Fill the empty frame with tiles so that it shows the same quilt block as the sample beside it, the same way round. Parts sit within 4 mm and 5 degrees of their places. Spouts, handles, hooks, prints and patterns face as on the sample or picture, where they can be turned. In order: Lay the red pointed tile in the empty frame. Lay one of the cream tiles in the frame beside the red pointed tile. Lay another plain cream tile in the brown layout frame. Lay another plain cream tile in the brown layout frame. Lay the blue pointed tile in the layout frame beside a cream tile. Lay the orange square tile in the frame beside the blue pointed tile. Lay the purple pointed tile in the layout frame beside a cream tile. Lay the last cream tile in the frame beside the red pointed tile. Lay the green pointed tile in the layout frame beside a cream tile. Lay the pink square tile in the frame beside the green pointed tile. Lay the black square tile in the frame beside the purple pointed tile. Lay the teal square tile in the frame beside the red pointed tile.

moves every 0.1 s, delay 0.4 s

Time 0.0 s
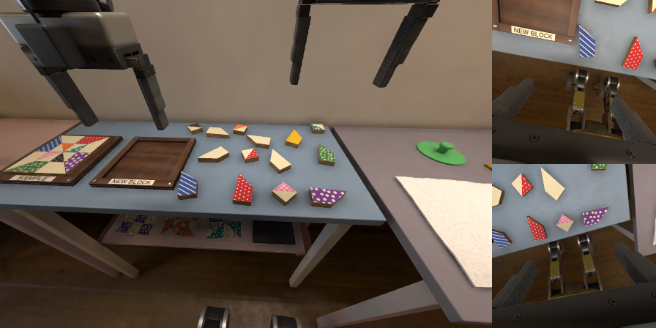C542 R531520309500600500599500490110e584478262 L451534304500600500599500490110e390492267 E506542

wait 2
R497501500500501502500
R493503499499502504500
R488504499499504506500
R483505499498506509500
R478505498497508512500
R474505497496510514500
R470504495494512517500
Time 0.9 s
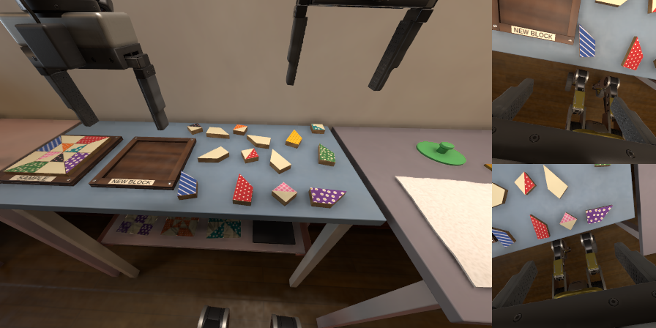C542 R529521309496600499599504488110e584478262 L451534304500600500599500490110e390492267 E506542

R466502494492514519500e506507504
R464498495489516521500e506507504
R462495494486519522500
R461490495483521524500
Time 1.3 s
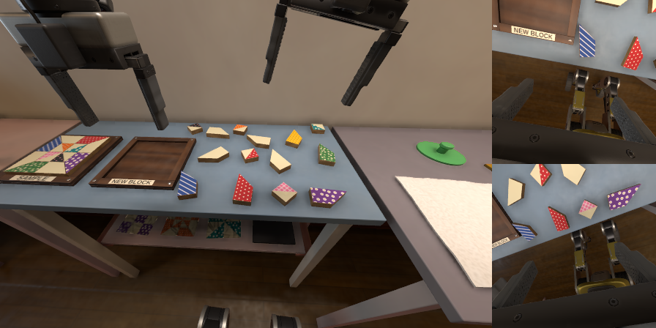C542 R519523308477597496594521474110e585480264 L451534304500600500599500490110e390492267 E506542

R461485496479523525500
R463480498475525525500
R466476501471526526500
R470471506467527527500
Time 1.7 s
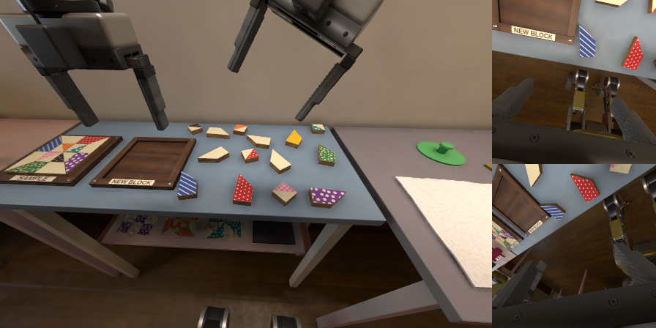C542 R503522306446584490573541446110e588484266 L451534304500600500599500490110e390492267 E506542

R477469512462527527500
R484468519458527527500
R492469527455527527500
R501473534454527527500
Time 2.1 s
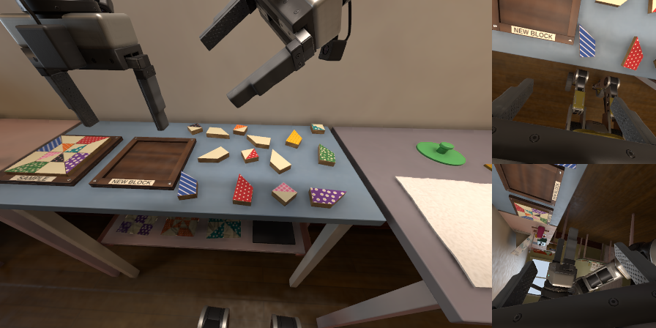C542 R487512305415552490530532410110e591490269 L451534304500600500599500490110e390492267 E506542

R510478540453527527500
R519485546452526527500
R527493550452526528500
R534502551453527527500
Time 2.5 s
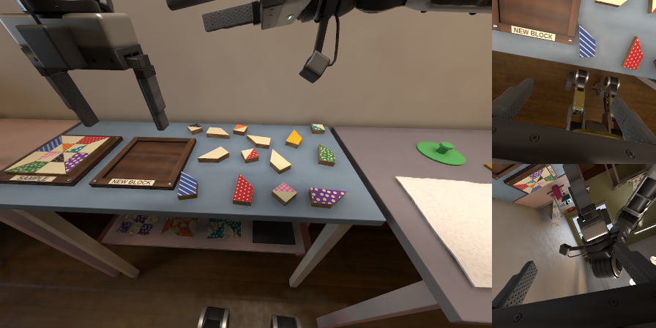C542 R481499315401512508489472405110e595497271 L451534304500600500599500490110e390492267 E506542

R541512549455528526500
R546522544457528524500e509517499
R550532538458528523500
R551539529459528521500
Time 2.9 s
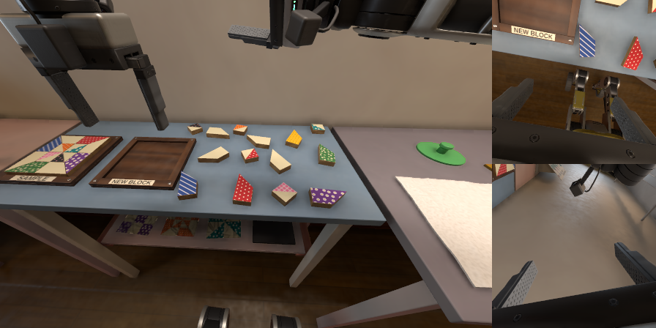C542 R490494335412492546485411456110e600505273 L451534304500600500599500490110e390492267 E506542

R550547519459528519500e508513497
R548551508461527517500e507513497
R545554498462526514500e508513496
R542553488463525512500e507512496
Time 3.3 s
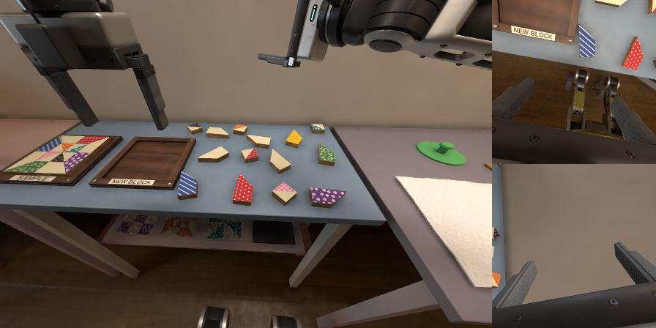C542 R511505353440507580516403520110e604512272 L451534304500600500599500490110e390492267 E506542

R538551479465523510500e506511496
R534547472466522507500e506510496
R530542466468520505500e505508496
R527536463470518503500e505509496
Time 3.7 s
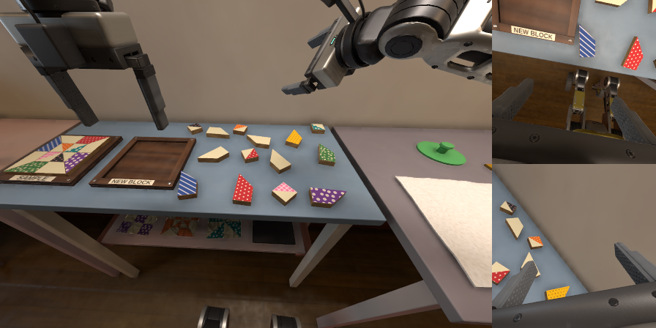C542 R531527355467545583553436556110e607518270 L451534304500600500599500490110e390492267 E506542

R525530461472517501500e505508496
R521525461474515500500e503505497
R519520462477513499500e504506496
R517515464479511498500e503506497
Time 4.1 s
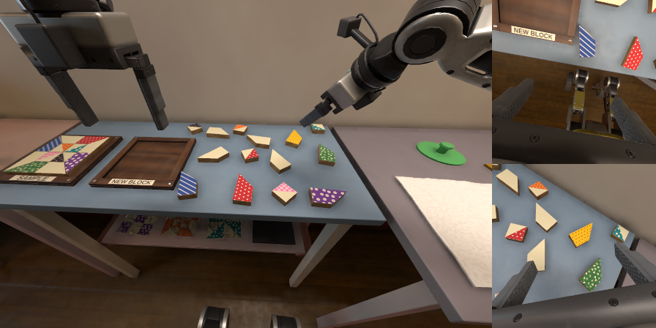C542 R545547342483578560577472558110e610522268 L451534304500600500599500490110e390492267 E506542

R515511467481509498500e503505497
R513507471484507498500e502506498
R512505476487506497500
R510503480489504497500
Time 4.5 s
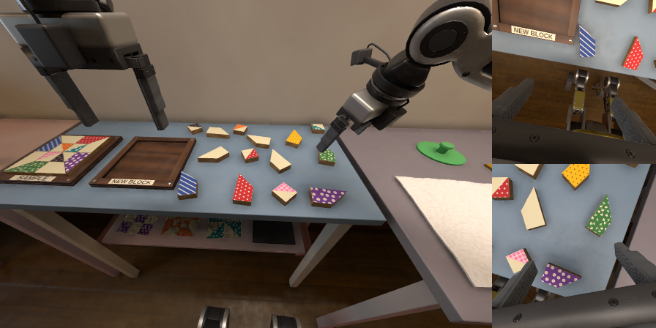C542 R554557325493595530589492546110e612526266 L451534304500600500599500490110e390492267 E506542

R507502484491503498500
R505501489494503499500
R503501494497501499500
R501500497
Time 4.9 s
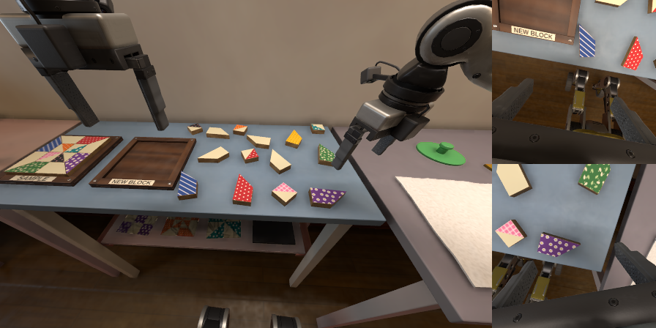C542 R560560313498600508593499537110e614528265 L451534304500600500599500490110e390492267 E506542

R500500499499500500500
hold
hold
hold
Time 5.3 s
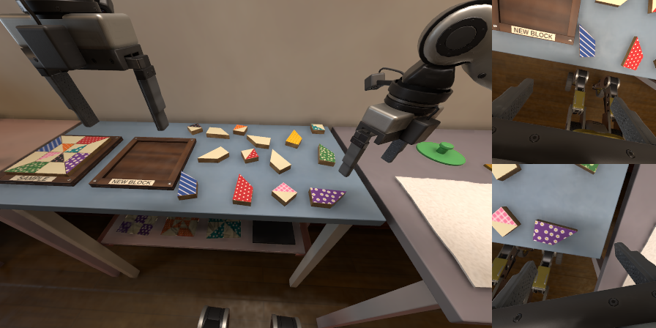C542 R562561308500600500594500535110e614528264 L451534304500600500599500490110e390492267 E506542

B500500507
B500500517
B500500522
B500500516
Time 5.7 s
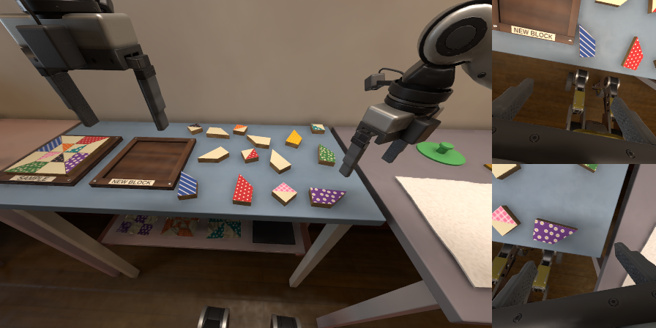C542 R562560308500600500594500534110e614528264 L451534304500600500599500490110e390492267 E506542

B506500506
B520500500
B536500499
R500501503 B545500499
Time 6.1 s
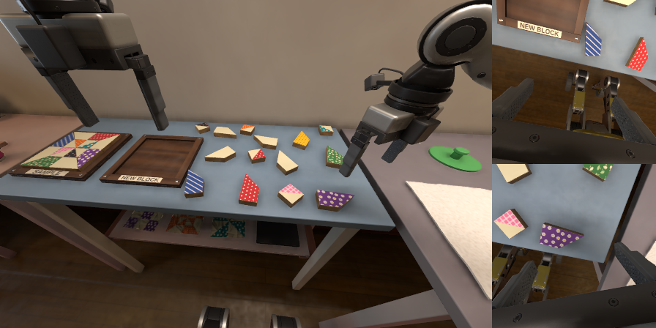C542 R562560308500600500594500535110e615528263 L451534304500600500599500490110e391492268 E506542

B544500500
B534500500
B518500500
hold
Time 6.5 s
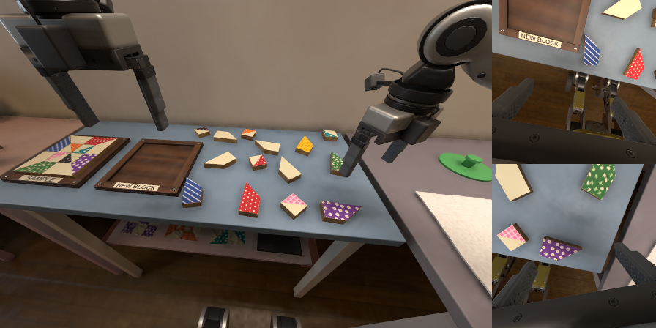C542 R562560308500600500594500534110e614528262 L451534304500600500599500490110e390492264 E506542

hold
hold
hold
hold
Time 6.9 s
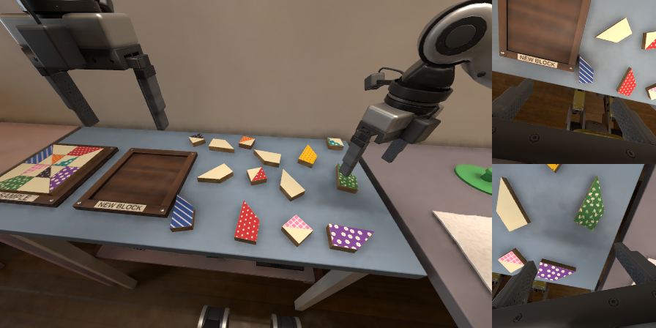C543 R562560308500600499594500534110e614528264 L451534304500600499599500490110e390492266 E506542

hold
R505489499e502491496 L504503499500500500460
R512478498e504481491 L511507497500501500500
R528469496e509474480 L526518492500502500500
R543464493e513474470 L540531488500502500500
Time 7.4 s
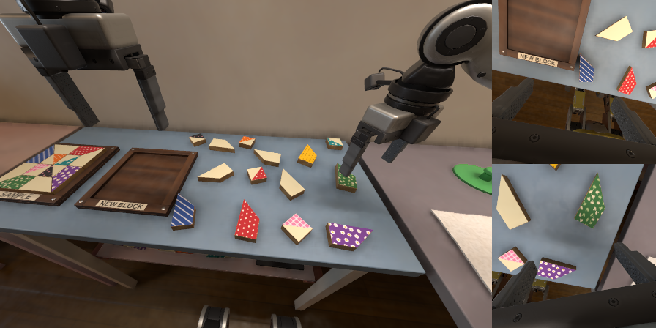C542 R562560308500600500594500535110e614528264 L451534304500600500599500490110e390492267 E506542

R554464491e514479465 L549547485500503500500
R558468490e512483465 L554558484500503500500
R555477491e510490469 L556563483500503500500
R549487492e508498476 L556562483500504499500
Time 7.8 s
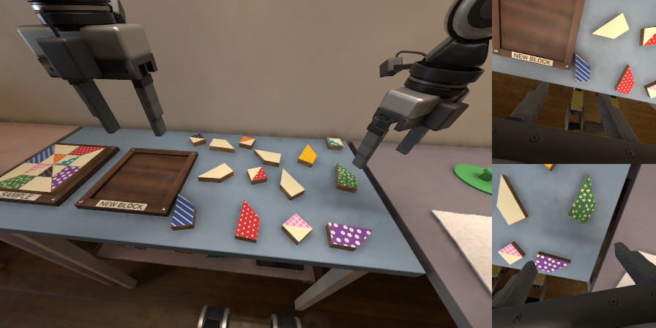C542 R568552307500600500594500535110e616521260 L456538302500600500599500488070e393491269 E506542

R534495495e505502486 L552553484500504499500
R518499498e502500493 L545540486500503499500
R507500499e501500497 L531524491
L517511495
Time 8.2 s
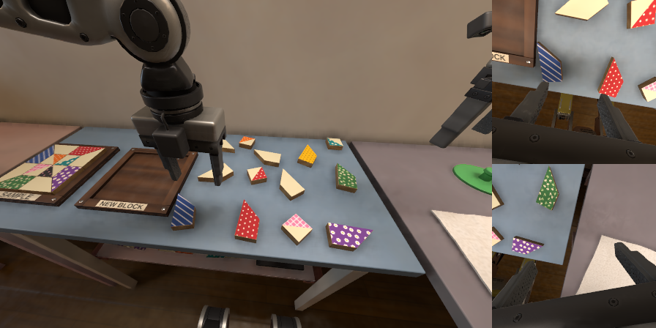C542 R591539303499600500594501535110e622514245 L479561296499600500599501484070e411488283 E506542

R499500500 L507504499501500499500
L502501500
hold
hold
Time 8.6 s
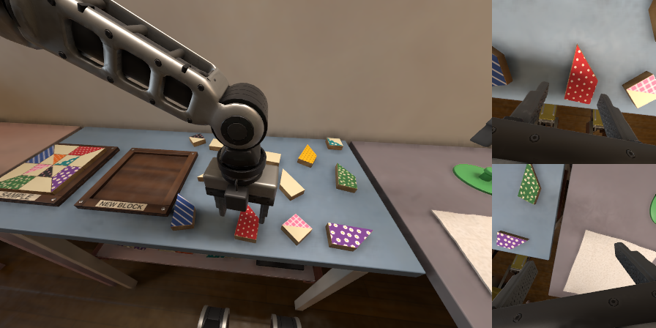C542 R601537302499600500594501535110e623514241 L497579289499600499598501480070e434490293 E506542

L500506500500501499500
L501513500
L501516500
L501515500
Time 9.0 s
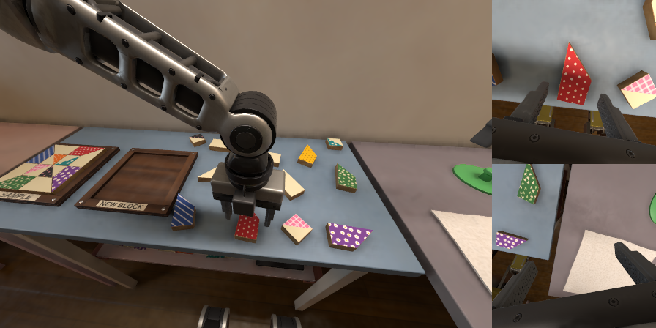C542 R601537302500600500594500535110e623514241 L499580289500600500598500480070e436490294 E506542

L500510500
L499505500500500500460
L500502500500500500460
L500501500500500500460
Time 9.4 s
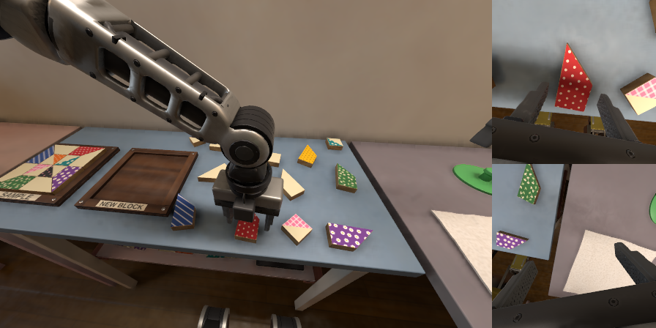C542 R601537302500600500594500535110e623514241 L499585289500600500598500479070e437492295 E506542

L500500500500500500490
L500499500500500500490
L500494500500500500490
L500488501
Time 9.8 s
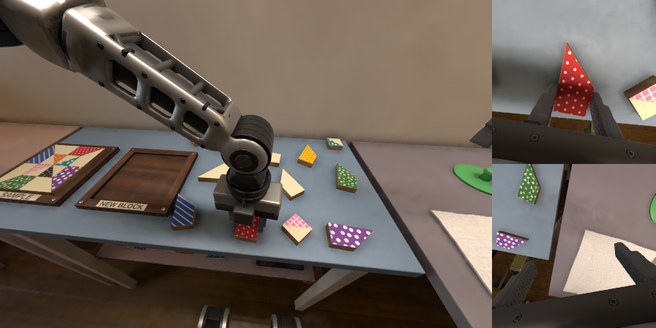C542 R601537302500600500594500535110e623514241 L499587289500600500598500479046e438494296 E506542

L496482504500503500500
L491479508500507500500
L478480519500514500500
L465484530500522500500e456507493
L456492538500528501500e451514492
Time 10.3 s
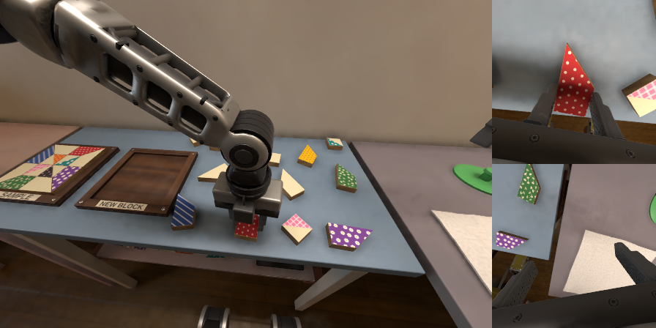C542 R601537302500600500594500535110e623514241 L499585289501600500598500479045e437493296 E506542

L452498541501531501500e453519491
L451500542500533501500e457521490
L450500542500533501500e463520489
L450501542501533501500e469519489
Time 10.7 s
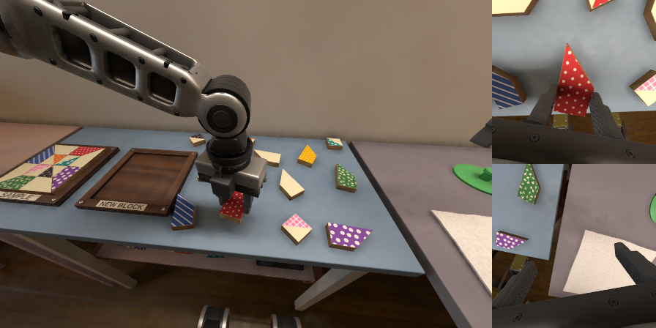C542 R601537302500600500594500535110e623514241 L490577297501600500591499459045e423494293 E506542

L450501543501533501500e475517490
L451501543501533501500e481516492
L452503542501532501500e487515495
L455505540501530500500e492513498
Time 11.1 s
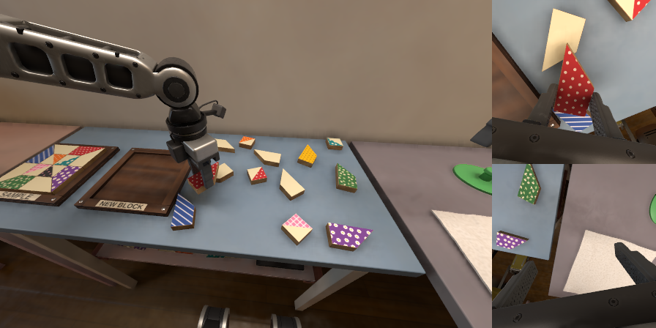C542 R601537302500600500594500535110e623514241 L469576315501600499563499422045e404502289 E506542

L460507535500527500500e496511501
L473506524501519501500
L486503514501510501500
L495501506501504501500
